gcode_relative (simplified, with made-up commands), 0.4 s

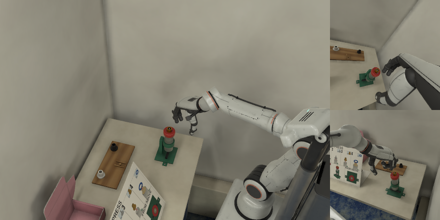R 470 -114 298, 0 -1 -100, 89 -45 0, 74, tips 21 19 176, 34 114 178, 9 114 178, -14 57 93, -31 56 84. Base. Camera 24 1007 1593, 31 -63 -71, -88 -47 3

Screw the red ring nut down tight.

M2
